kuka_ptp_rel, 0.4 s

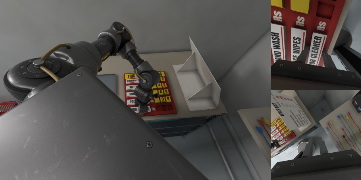R joints -55 147 69 82 -75 26 113, 624 -274 470, 23 19 -96, 47 -88 -6, 20. L joints 72 32 -118 120 -64 -32 -47, 338 221 30, 0 0 -100, -67 -74 0, 46. Torso joints 839. Base. Head 44 58. Camera 100 48 720, 38 37 -85, 70 -72 0

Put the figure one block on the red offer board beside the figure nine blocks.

R: PTP_REL {A1 0.02, A2 -0.05, A3 0.03, A4 0.10, A5 0.00, A6 -0.03, A7 0.05}
L: PTP_REL {A1 1.72, A2 0.36, A3 0.34, A4 2.69, A5 -1.80, A6 0.74, A7 3.58}
L: GRIP(54.3)
